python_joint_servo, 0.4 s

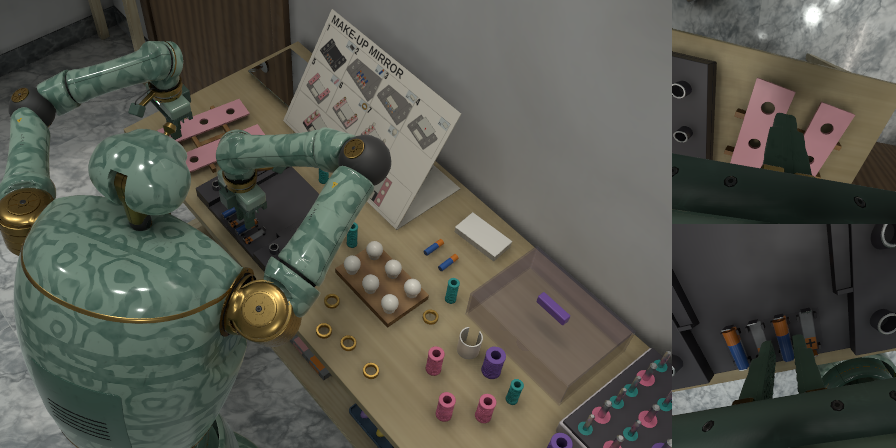R joints 134 16 -112 117 128 -78 144, 431 -30 48, 0 0 -100, -47 -88 0, 20. L joints 103 41 -70 103 142 -137 -95, 546 200 106, 0 0 -100, 48 88 0, 0. Torso joints 149. Base. Camera -487 -637 1438, 56 24 -79, 40 -92 0
right.servo_j([2.333, 0.272, -1.958, 2.043, 2.239, -1.369, 2.513])
right.gripper.move(0.020)
left.servo_j([1.803, 0.717, -1.218, 1.799, 2.471, -2.393, -1.664])
left.gripper.move(0.000)
torso.move(0.149)
base.move(0.000, 0.000, 0.000)

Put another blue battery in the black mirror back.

right.servo_j([2.330, 0.271, -1.959, 2.039, 2.239, -1.370, 2.510])
right.gripper.move(0.000)
